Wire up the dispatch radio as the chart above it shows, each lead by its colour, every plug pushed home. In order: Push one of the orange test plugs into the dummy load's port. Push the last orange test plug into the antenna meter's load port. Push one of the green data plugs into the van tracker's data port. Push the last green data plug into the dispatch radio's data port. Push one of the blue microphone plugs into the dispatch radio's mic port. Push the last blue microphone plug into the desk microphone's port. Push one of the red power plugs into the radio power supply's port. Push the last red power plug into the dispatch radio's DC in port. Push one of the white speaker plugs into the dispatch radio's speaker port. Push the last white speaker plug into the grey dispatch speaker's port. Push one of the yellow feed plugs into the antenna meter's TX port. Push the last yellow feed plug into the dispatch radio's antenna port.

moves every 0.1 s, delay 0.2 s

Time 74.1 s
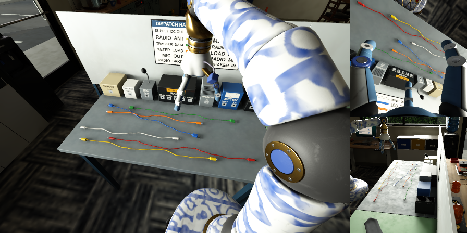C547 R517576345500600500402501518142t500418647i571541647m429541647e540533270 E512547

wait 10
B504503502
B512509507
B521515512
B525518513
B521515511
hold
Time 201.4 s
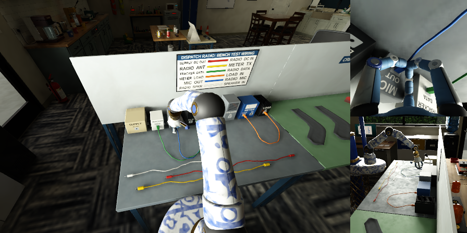C542 R501673411501597526408511462001t500487633i502502633m492506632e526566333 E490542

R496498511502500497500t500513491i483489484m514490488
R500501502500500500500
R500501501
hold
hold
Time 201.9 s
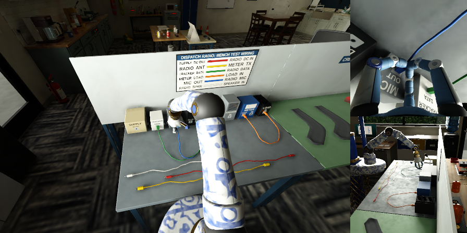C542 R502673411502597526409512462001t500488633i502502633m492506632e526566333 E490542

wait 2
R499500502
R500500500t500510493i488492488m511492490
Rt500501497i501500495m501498496
R500500500t500492499i514507499m491504500
R500500499t500490500i518509500m489505501
R500500497t500490502i519509502m489505503
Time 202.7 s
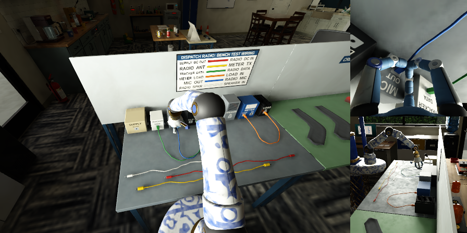C542 R502673410502597526409512462001t500487632i502502632m492506632e526566332 E490542

R500500496t500496501i510505502m492503502
R500499495i503501501
R500497495i499500500m499500500
R500495495t500501500m501500500
R500490494
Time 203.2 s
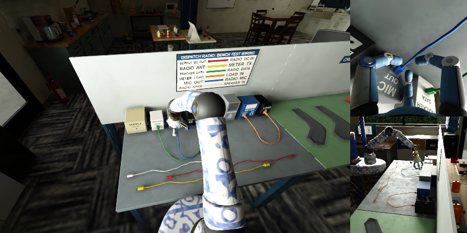C542 R502673409502597526409512462030t500477633i521512633m480511633e526565331 E490542

R500485492
R501483488
R502486482499499500500
R503485473499497500500
R503484464499493499500
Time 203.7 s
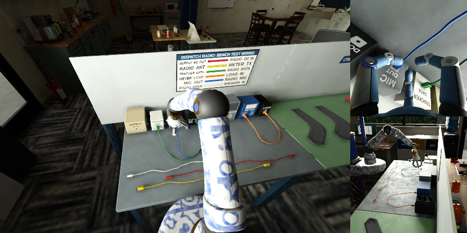C542 R502667405502597526408512462029t500478633i520512633m480512633e527560327 E490542

R500488454497484498500
R496495448495474497500
R493501445494468496500
R491505443493465496500
R490507442493463495500
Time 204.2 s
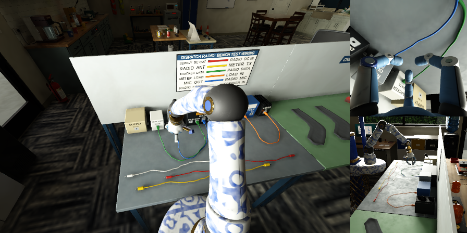C542 R502661385499597523419513442029t500478633i520512633m481512633e531548314 E490542

R490507443493462495500
R490507443493463496500
R490507443492464496500
R490509447493466496500
R491511453494469496500
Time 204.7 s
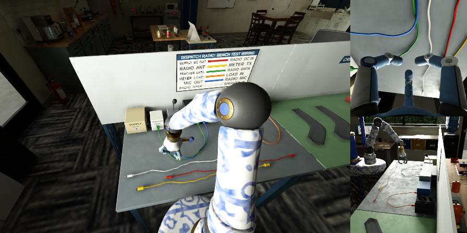C542 R498664355496599511471509405029t500478633i520512633m481512633e535542304 E490542

R493514466495477498500
R495517479496486499500
R498519490498494500500
R499518497499498500500
R500511500
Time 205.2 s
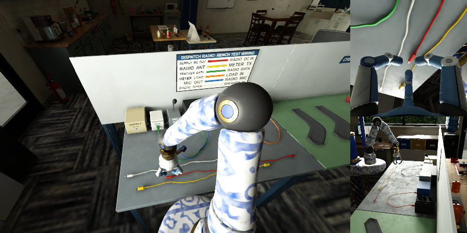C542 R495669335499600501516501401029t500478633i520512633m481512633e534542304 E490542

hold
R500500500
hold
R500500500
R502500499500502500500
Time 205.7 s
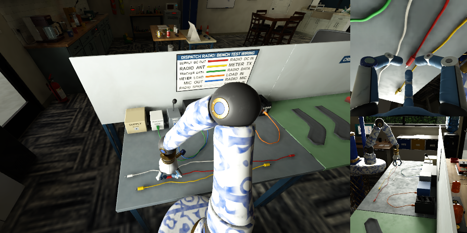C542 R494676333499600500520500402029t500478633i520512633m481512633e532545308 E490542

R504501498500504500500
R505502498500505499500
R506502498500505499500
R506502498500505500500
R506501498500505500500
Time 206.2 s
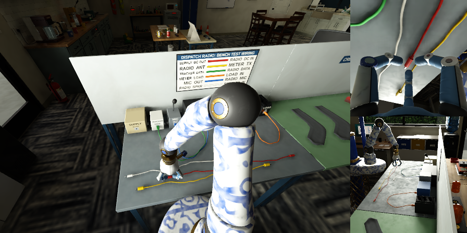C542 R496676332500600500514500401029t500478633i520512633m481512633e532544308 E490542

R505501498500505500500
R504502498500504499500
R505502498500504499500
R504503498500503500500
R502504499
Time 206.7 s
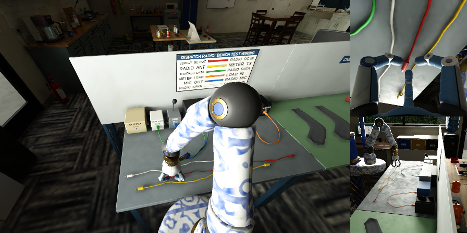C542 R499677331501600500506500400029t500478633i520512633m481512633e532544307 E490542

R500506500
R500506500
R500506500
R500506500
R500506500
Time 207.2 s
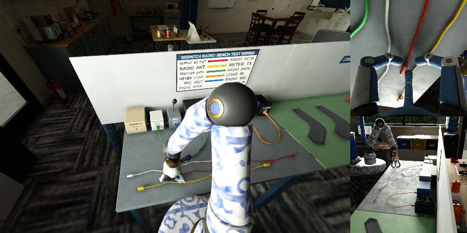C542 R500680331500600500504500400029t500478633i520512633m481512633e531545309 E490542

R500505500
R500500500
R500499500i500500501m500500501
hold
hold
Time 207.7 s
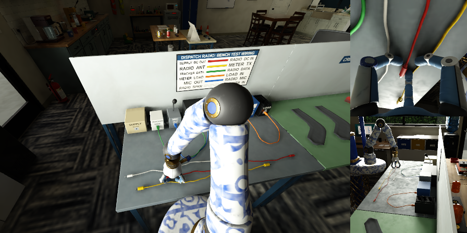C542 R500681331500600500504500400028t500478633i519511632m481512632e530546310 E490542

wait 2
R500500500500496500500
R500500500500491500500
R500500500500488500500m499500500
R501500500500489500500
R501500500500493500500
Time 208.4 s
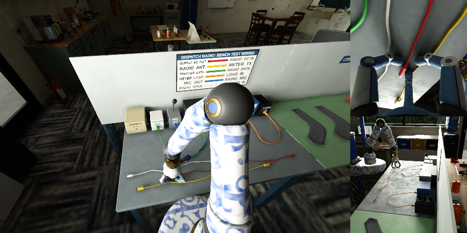C542 R499681331500600500510500400028t500478633i519511633m481511633e530546310 E490542

R500500500
hold
Rt500503500i498498500m502499500
Rt500505500i496497500m504498500
Ri496497500m505498500
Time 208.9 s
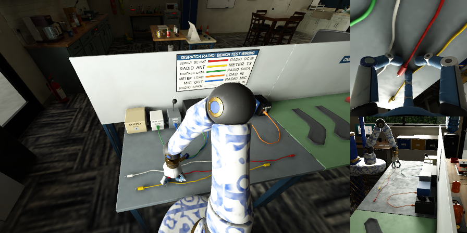C542 R499681331500600500520500402028t500478633i519511633m480511633e531546311 E490542

Rt500504500i495498500m505498500
Rt500504500i495498500m504497500
Ri495498500m504497500
Rt500504500i496497500m504497500
Rt500499500i496497500m500500499
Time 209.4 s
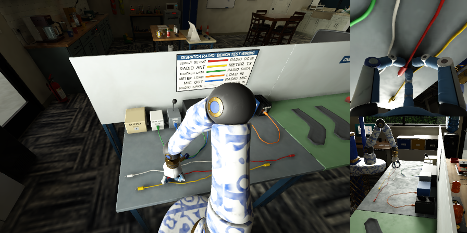C542 R499681331500600500520500402016t500484633i513508633m486508633e531546311 E490542

Ri496497500
Ri495497499m499500499
Ri495497500
Ri495497500
Ri495497500
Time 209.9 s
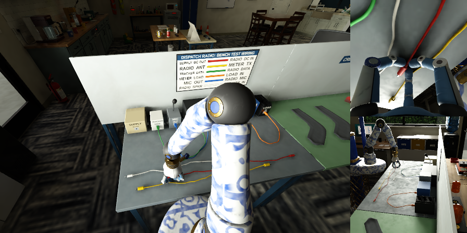C542 R499681331500600500520500402010t500484633i508504633m487508632e531546311 E490542

R500500500i495497499
Rt500504498i496498496m504498498
R500500500t500508496i492496493m509495495
Ri493496493
Rt500505498i495497496m503498498
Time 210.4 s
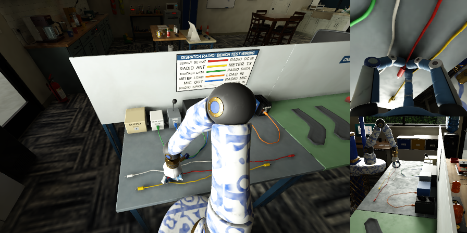C542 R500681331500600500520500402006t500484633i503502633m487507632e531546311 E490542

Ri495496496m502498499
hold
hold
Rt500505497m503498498
hold
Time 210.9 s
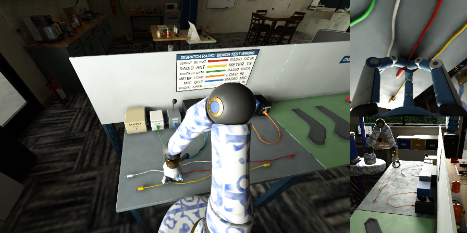C542 R500681331500600500520500402003t500486633i503502633m491506631e531546311 E490542

hold
hold
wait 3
R500490500
R500479500
R497467499
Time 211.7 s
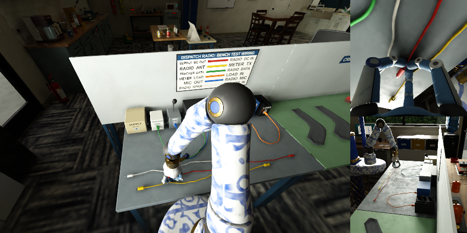C542 R500681331500600500520500402003t500486633i503502633m491506631e531546311 E490542

R491460498t500506496i493495494m504497497
R478461496t500507496i492494493m505496496
R465467494t500508495i491494492m506496495
R453474493i490493491m507495495
R446479492t500509494i489492490m508494494
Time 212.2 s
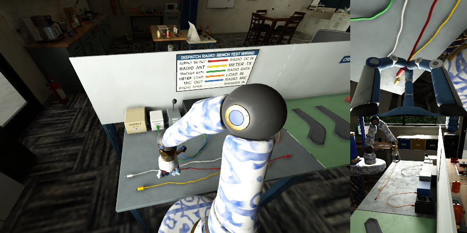C542 R493663330500600500520500402002t500486633i502502633m491506631e535539297 E490542

R443482492i488492490m509494494
R442482492t500510494
R443482492t500508495i490493491m507495495
R444482491t500506497i493495495m504497498
R445483493t500505497i494496495m503498498
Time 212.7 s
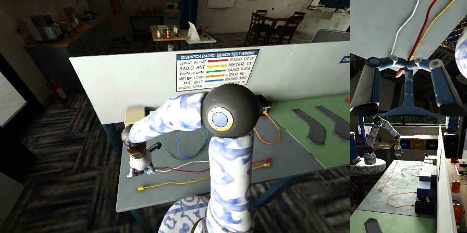C542 R468653326501600500520500402002t500487633i502502633m491505631e526540299 E490542

R447485496500502501500
R456491504500508503500t500506496i492495494m504497497
R467499514500514504500t500507496i491494493m506496496
R481509527501521505500t500508495i490493492m507495495
R492517538502528506500t500509495i489493491m508495494
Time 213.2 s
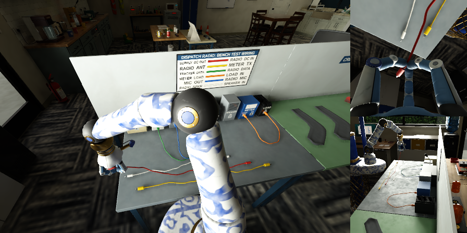C542 R439646324499600500513500401002t500487633i502503633m491506632e513547307 E490542

R501522547502533508500t500510494i488492490m509494493
R506524551503536508500t500510493i487492488m509494492
R508522553504538508500t500510493
R508518553505539507500
R508513554505539506500i487492489
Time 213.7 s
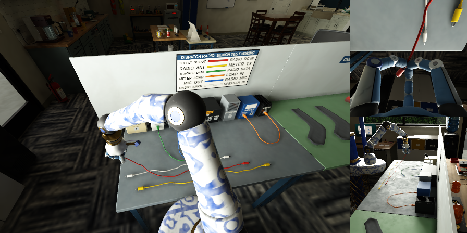C542 R436654343491599505466501406001t500487633i502503633m491506631e508553313 E490542

R508509554506538506500
R507508553507537505500
R507507549507534504500
R505509540506526503500
R503511531504518502500
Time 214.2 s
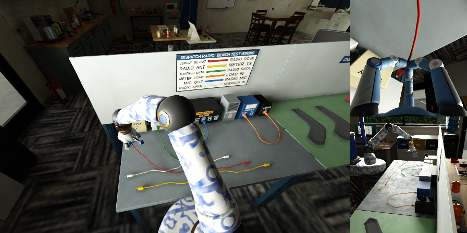C542 R439662374490597523411502454001t500487633i502503633m491506631e503559317 E490542

R502513523503512502500
R500514518502508501500
R499517515t500509494i489492490m508495494
R499520513t500506496i492494494m504497497
R499520511t500505497i493495495m503497498
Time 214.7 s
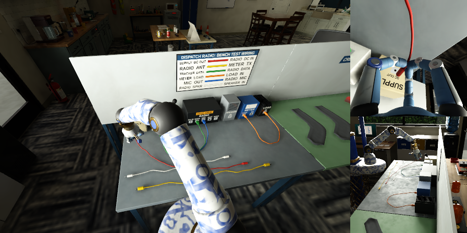C542 R439668387494595530402501479001t500487633i502503633m491506631e496567321 E490542

R499516509
R499509506
R500503502
Rm504497497
hold
